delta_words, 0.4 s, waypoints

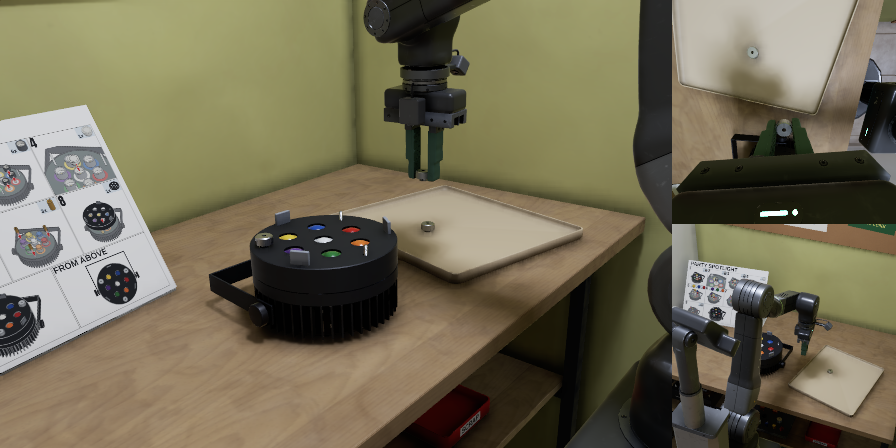R 121 262 939, 0 100 1, 79 0 -61, 22. Base. Camera 414, -1 34 94, 100 4 0

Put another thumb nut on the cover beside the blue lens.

R left 17 up 10 near 8 ccw 16 close 22 B500500500
